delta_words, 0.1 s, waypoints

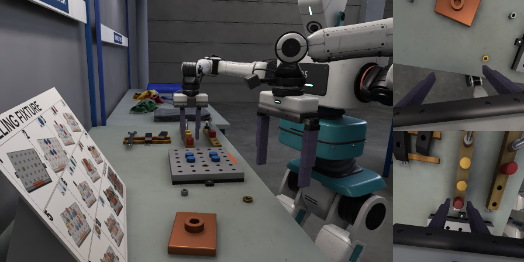R -20 314 1157, 0 100 0, 99 0 13, 44. L 190 244 631, 0 100 0, -43 0 90, 128. Base. Camera 372, 0 25 97, 100 -2 0

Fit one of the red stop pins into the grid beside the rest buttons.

R down 7 tipaway 0 L up 1 B500500500
